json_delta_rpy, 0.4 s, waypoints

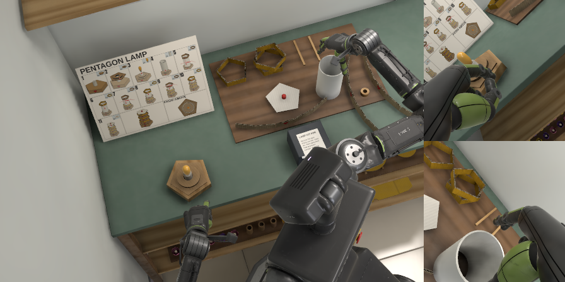R 234 -632 184, -1 0 -100, 90 -43 0, 96, tips 15 -13 123, 24 105 125, 6 107 125, -10 41 66, -21 39 60. L 365 39 84, 7 -12 -99, -55 82 -14, 0, tips 32 -78 94, 29 -110 121, 6 -40 64, -10 -37 58, -22 -37 55. Base. Camera -68 450 1740, 30 -36 -88, -87 -48 -9

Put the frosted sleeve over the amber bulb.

{"right": {"position": {"x": 1.2, "y": 3.1, "z": -5.2}, "rotation": {"roll": -0.3, "pitch": -0.4, "yaw": 0.0}, "thumb": {"thumb_x": 0.0, "thumb_y": -0.2, "thumb_z": -0.1}, "index": {"index_x": 0.1, "index_y": 1.2, "index_z": -0.1}, "middle": {"middle_x": 0.0, "middle_y": 0.2, "middle_z": 0.0}, "ring": {"ring_x": 0.0, "ring_y": 0.1, "ring_z": 0.0}, "little": {"little_x": 0.2, "little_y": -0.1, "little_z": 0.0}}, "left": {"position": {"x": -0.1, "y": 0.3, "z": -0.2}, "rotation": {"roll": -0.1, "pitch": 0.0, "yaw": 0.0}, "thumb": {"thumb_x": 0.6, "thumb_y": -0.1, "thumb_z": 0.2}, "index": {"index_x": 0.2, "index_y": 0.1, "index_z": 0.7}, "middle": {"middle_x": -0.1, "middle_y": 0.6, "middle_z": 0.2}, "ring": {"ring_x": -0.1, "ring_y": 0.0, "ring_z": -0.1}, "little": {"little_x": -0.1, "little_y": 0.0, "little_z": 0.5}}, "base": {"forward": 0.1, "left": 0.0, "turn_left": 0.0}}
